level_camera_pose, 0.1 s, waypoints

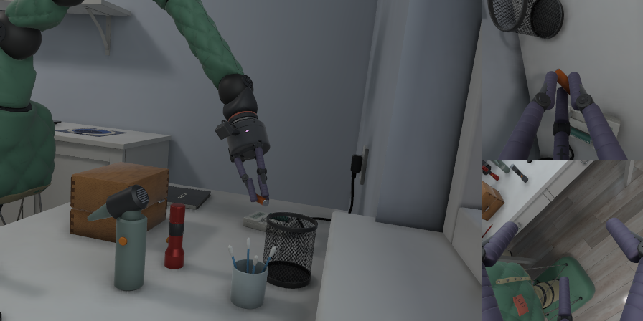R -921 -13 661, 68 60 -41, -49 -3 -87, 102. L 56 189 753, 28 80 -54, -95 30 -5, 17. Camera 289, 2 17 99, 100 -9 0
R270497415568560459451497413102 L514547438528580446405530495017

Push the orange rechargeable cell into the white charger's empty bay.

R270497415569560459451497413102 L516547453544581460412530463000
